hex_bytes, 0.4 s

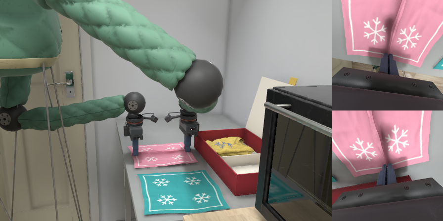R 97 485 1176, 0 100 0, -22 -1 98, 2. L -117 484 1125, 1 100 0, 22 0 -98, 2. Base. Camera 506, 0 26 97, 100 -1 0

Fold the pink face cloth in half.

80481461D7E2805800F8C7F17E462083C8BE81BF83800800800
